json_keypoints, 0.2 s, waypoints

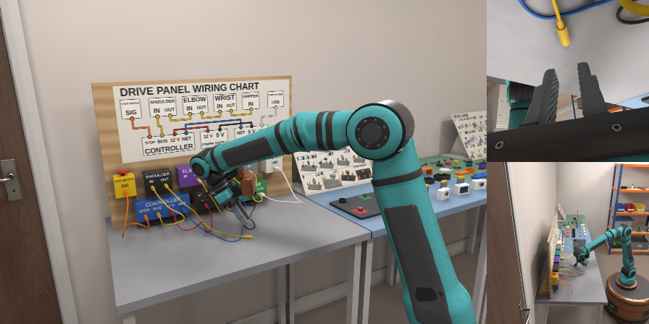R 564 356 73, -22 -49 -84, 91 -40 0, 22. Camera -416 562 517, 95 -20 -24, -22 -98 -4
{"arm": {"points": [590.3, 414.9, 173.9, 544.7, 364.4, 72.8, 583.5, 347.3, 72.8]}}

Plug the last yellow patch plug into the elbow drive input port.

{"arm": {"points": [594.6, 415.6, 143.7, 545.4, 360.7, 46.7, 583.7, 342.8, 46.6]}}
